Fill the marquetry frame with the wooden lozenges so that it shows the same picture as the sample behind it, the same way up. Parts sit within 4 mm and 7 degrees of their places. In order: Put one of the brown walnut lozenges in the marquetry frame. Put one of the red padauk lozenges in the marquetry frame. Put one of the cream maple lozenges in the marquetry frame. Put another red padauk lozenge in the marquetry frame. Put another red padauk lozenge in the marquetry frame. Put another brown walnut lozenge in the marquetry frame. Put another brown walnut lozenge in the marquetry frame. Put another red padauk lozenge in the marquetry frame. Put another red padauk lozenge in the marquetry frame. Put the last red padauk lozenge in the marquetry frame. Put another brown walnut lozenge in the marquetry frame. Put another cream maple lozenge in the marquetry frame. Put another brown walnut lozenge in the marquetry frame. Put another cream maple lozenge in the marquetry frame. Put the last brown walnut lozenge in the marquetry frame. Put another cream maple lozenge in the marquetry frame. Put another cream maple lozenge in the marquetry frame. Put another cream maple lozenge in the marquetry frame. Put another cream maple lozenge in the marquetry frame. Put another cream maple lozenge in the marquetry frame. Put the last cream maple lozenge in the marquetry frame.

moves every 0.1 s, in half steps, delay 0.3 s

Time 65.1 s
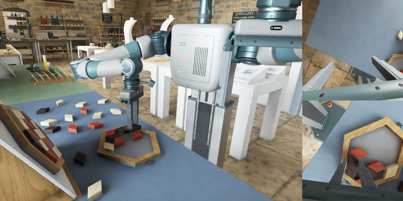C519 R483602452500600500462500408038e415547502 L558538348500600500405500530128e638498354

R500516502
R501508504500500502515
hold
hold
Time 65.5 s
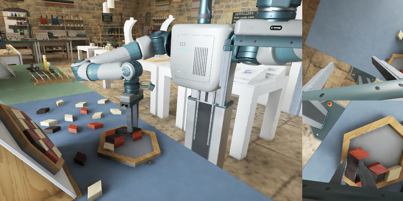C519 R483606452501600500462500408038e416549503 L558538349500600500405500530128e638498354

hold
hold
hold
hold
R498498502
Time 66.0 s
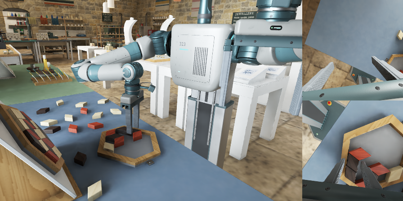C519 R483607452500600500462500408053e416550503 L558538348500600500405500530128e638498354

hold
R497500505
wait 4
R497478507
R486458515
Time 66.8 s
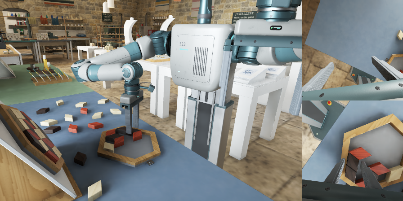C519 R482607452500600500462500408053e416550504 L558538349500600500405500530128e638498354

R458448538
R428452565
R403468588
R391480598
R389492600
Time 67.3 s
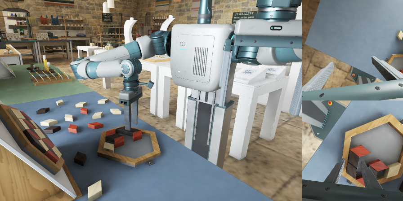C519 R480602454500600500462500407053e414546506 L558538348500600500405500530128e638498354

R389496598500498500500e494452690
R389498598e509450683
R387498599e522448675
R389498598e532452665
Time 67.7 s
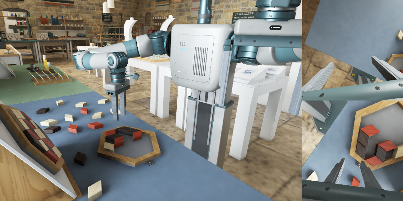C519 R463598468500600500462500408053e409539533 L558538349500600500405500530128e638498354

R387498599e542452649
R387500601
R387500601
R389502598
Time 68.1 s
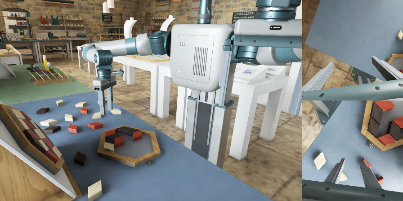C519 R445598484500600500463500407053e411531563 L558538349500600500405500530128e638498354

R391504598500498500500
R396512593
R403520586
R424530568
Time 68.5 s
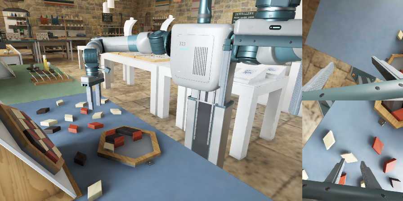C519 R426599500500600500463500407053e420523585 L558538349500600500405500530128e638498354

R446532550
R471526529
hold
R497504505
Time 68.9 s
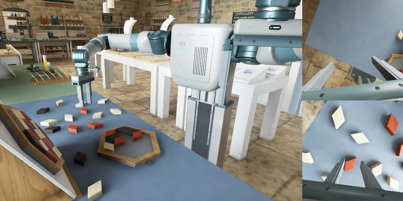C519 R411601513501600500464500407053e427518596 L558538349500600500405500530128e638498354

R500498502500500502500
hold
hold
R506518497
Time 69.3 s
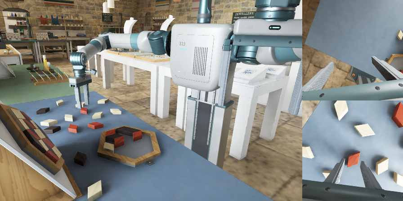C519 R406605518501600500464500407053e428517597 L558538349500600500405500530128e638498354

R507534493
R507536493500502500500
R505522495
hold
R502502502
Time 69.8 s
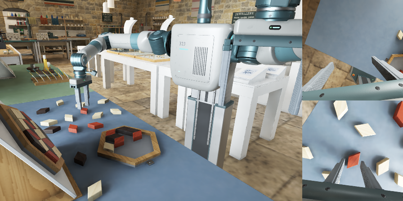C519 R406607517500600500464500407053e427518597 L558538349500600500405500530128e638498354

hold
R502500502500500500482
hold
R502498500
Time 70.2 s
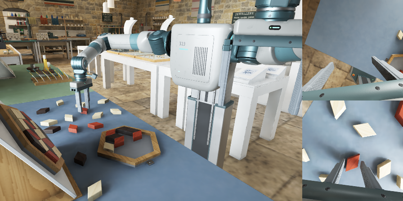C519 R406611517500600500463500407053e427519596 L558538349500600500405500530128e638498354

hold
R502494500
R502476500
R507454495
R528434475500510500500
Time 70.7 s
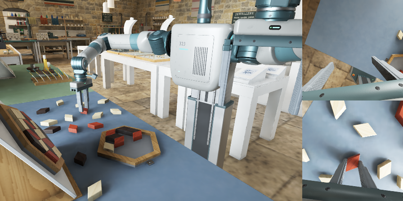C519 R406611517500600500463500407038e427519596 L558538349500600500405500530128e638498354

R552426450500522500500
R577438426500530500500
R590458411500534500500
R599478402500534500500e448538408
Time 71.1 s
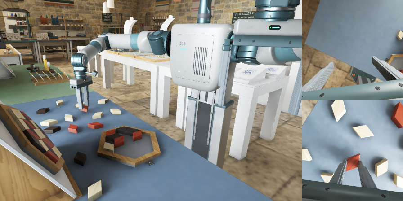C519 R408605515500600500462500408038e427518596 L558538349500600500405500530128e638498354

R602492399500536500500e444538396
R602496399500536500500
R602498399500536500500
R603498401500534498500
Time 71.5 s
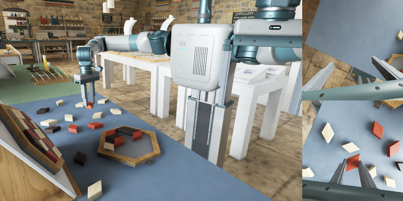C519 R419597504500600500448500415038e421522587 L558538349500600500405500530128e638498354

R603498401500534498500
R603498401498534498500
R602498399498536500500
R602498399500536500500e491538327
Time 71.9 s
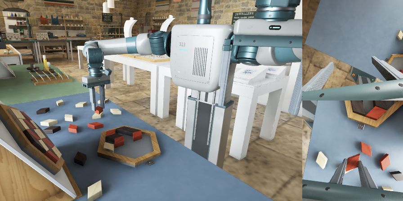C519 R435597487499600501432500427038e412529566 L558538349500600500405500530128e638498354

R602498399500536500500e502532323
R602498399500534500500
R603498401498534500500
R603500401498534498500
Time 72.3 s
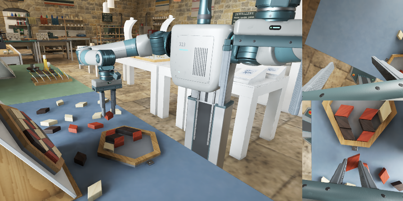C519 R454597469500600500417500444038e408537540 L558538349500600500405500530128e638498354

R603504401498536498500e542504341
R598510406498536498500e546496354
R589514414498534500500
R572522433498530500500
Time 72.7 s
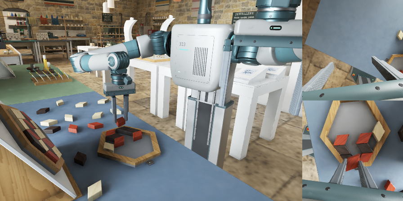C519 R469597454500600501409500459038e412542511 L558538348500600500405500530128e638498354

R553526452498524500500
R530520473498516500500
hold
hold
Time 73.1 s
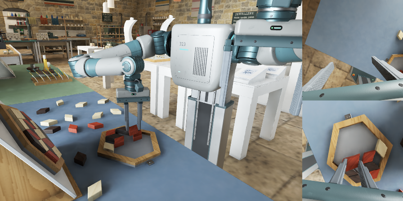C519 R486599437500600501402500480038e419542488 L558538348500600500405500530128e638498354

hold
hold
R500504502
R501510504
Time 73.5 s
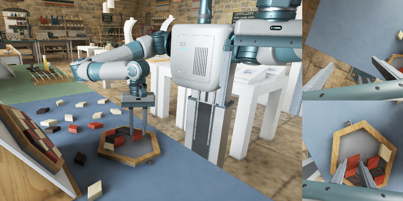C519 R489602433500600500401500487038e423545484 L558538349500600500405500530128e638498354

R501520504
R501528504
R500532502
R500530502
hold
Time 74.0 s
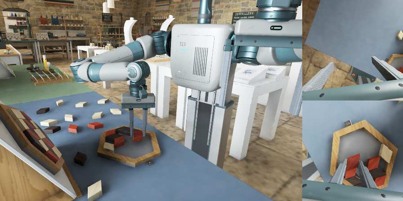C519 R490603433500600500401500487038e423546484 L558538348500600500405500530128e638498354

R501510504500500500515
hold
hold
hold
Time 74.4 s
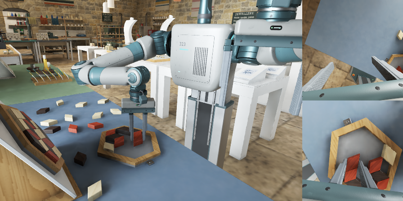C519 R490608433500600500401500487038e423549485 L558538348500600500405500530128e638498354

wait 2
R496476503
R487456506
R454442518
R419444534500498500500
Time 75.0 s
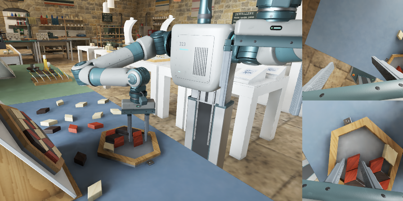C519 R490609433500600500401500487053e423549485 L558538348500600500405500530128e638498354

R388456544500496500500
R373474550
R369486551500496500500
R367494551500496500500
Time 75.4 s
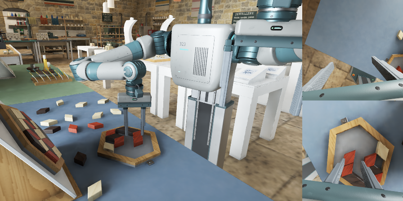C519 R484602435500600500401500487053e419544490 L558538348500600500405500530128e638498354

R367496553500496500500e469470625
R365498554
R365498554500496500500
R365500554
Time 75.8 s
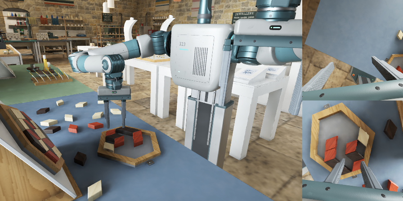C519 R463598443500600500401500484053e411539510 L558538349500600500405500530128e638498354

R365502552500496500500
R367506551500496502500
R375514550
R386522546500496502500
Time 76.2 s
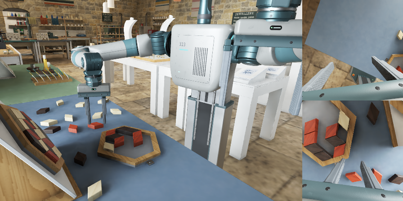C519 R440598451501600500402501482053e408534530 L558538349500600500405500530128e638498354

R409530538
R433532526
R462524515
hold
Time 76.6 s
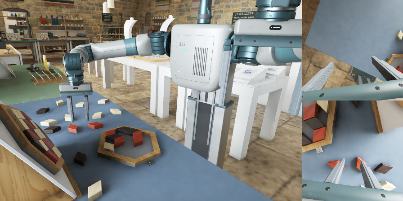C519 R419600459501600500402501480053e408533543 L558538349500600500405500530128e638498354

hold
hold
hold
hold
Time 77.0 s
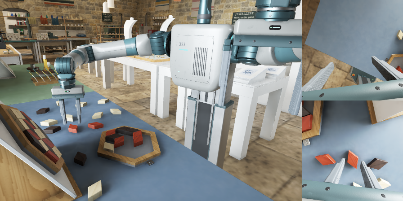C519 R411605462501600500402501479053e409533547 L558538349500600500405500530128e638498354

hold
R502498500
hold
hold
R502498502
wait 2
R504518499498498500500e500500498
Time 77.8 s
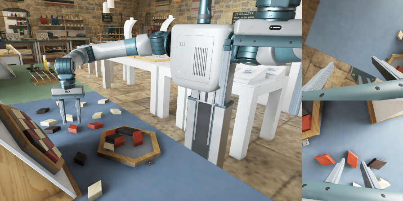C519 R411605462500600500402500479053e409533547 L558538349500600500405500530128e638498354

R506536499e501508494
R504536499500498500500e501510494
R504524499e501510492
Re501510494
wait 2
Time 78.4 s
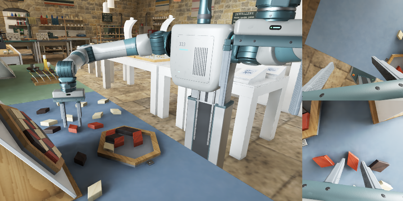C519 R411608462500600500402500478053e409534547 L558538349500600500405500530128e638498354

R500500502500500500482
hold
hold
hold
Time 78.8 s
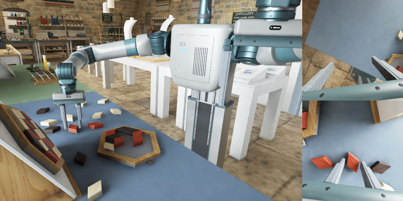C519 R411611462500600500402500478053e409535546 L558538349500600500405500530128e638498354

R502496502
R502478502
R508458499500502500500
R526436483498514500500
R553426467500528500500
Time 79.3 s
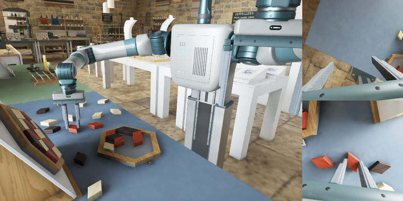C519 R411611462500600500402500478038e409535546 L558538349500600500405500530128e638498354

R579436450500540500500
R595454439500544500500e494496418
R604476433500546500500
R608488431500546500500
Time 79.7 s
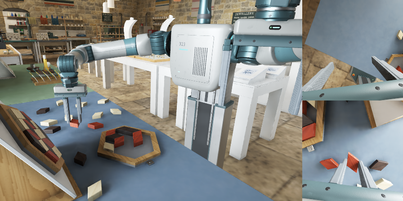C519 R416601458500600500401500487038e408533545 L558538349500600500405500530128e638498354

R610494430500546500500
R610496430500546500500
R612498430500546498500
R610500430500546498500
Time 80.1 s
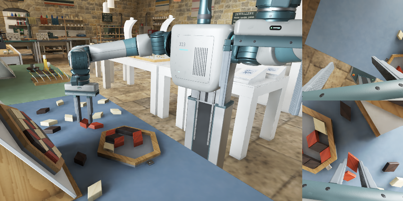C519 R433597447500600500401500513038e408533531 L558538349500600500405500530128e638498354

R610500430500546498500
R610500432500546500500e537516382
R610502432498546500500
R610504432498546500500
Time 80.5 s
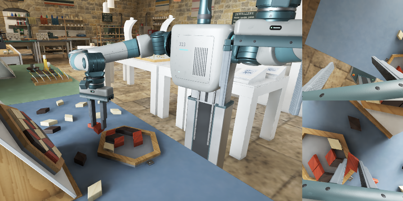C519 R449597437500600500407500536038e410537512 L558538349500600500405500530128e638498354

R605510435498546500500
R595514441500546500500
R575522453500542500500
R555524466500534498500
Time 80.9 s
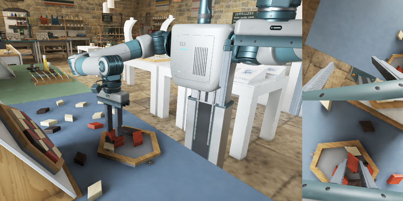C519 R469597424500600500421500561038e417540493 L558538348500600500405500530128e638498354

R533520482498522498500
hold
hold
hold
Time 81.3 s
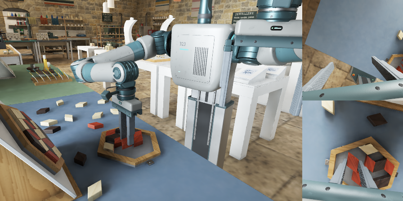C519 R480601416500600501436499577038e425544479 L558538348500600500405500530128e638498354

R500498502
hold
hold
hold
R499498504
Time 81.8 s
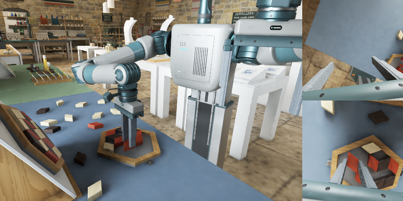C519 R482602415500600500439500580038e426546478 L558538349500600500405500530128e638498354

hold
hold
R498498502
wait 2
R501502504
R501510504
R501520504
R500528502
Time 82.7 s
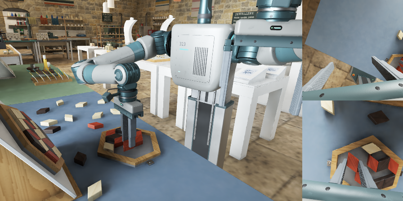C519 R482602415500600500439500580038e426546478 L558538348500600500405500530128e638498354

R498530502500500502500
R498528502
R500520502
R500510502500500500515
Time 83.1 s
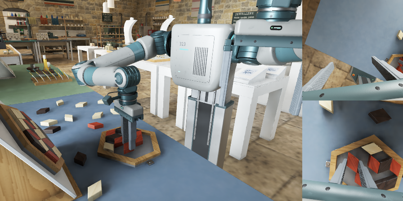C519 R482606415500600500439500580038e426547479 L558538348500600500405500530128e638498354

hold
hold
hold
hold
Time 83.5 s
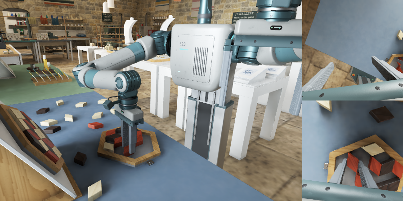C519 R482609415500600500439500580052e427549479 L558538349500600500405500530128e638498354

hold
R497476507
R492456514
R468442540500502500500
R445444570500504500500
R423456594500506500500
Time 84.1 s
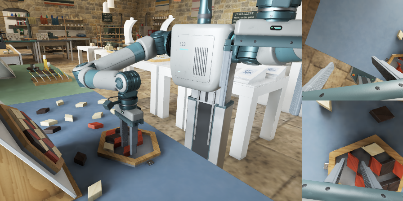C519 R482608415500600500439500580053e427549479 L558538348500600500405500530128e638498354

R413472606500508500500
R409488611500508500500
R408496613502508500500e451482640
R408498613502506500500e458476645
